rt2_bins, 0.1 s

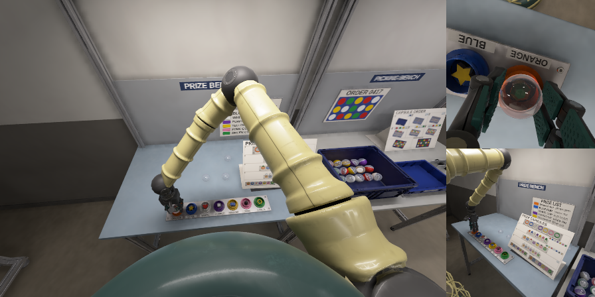R 493 178 50, 0 -1 -100, 8 100 -1, 46. Base. Camera 130 -14 827, 69 -12 -71, -17 -99 0

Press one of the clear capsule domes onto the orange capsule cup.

0 128 128 127 128 128 128 172 128 128 128
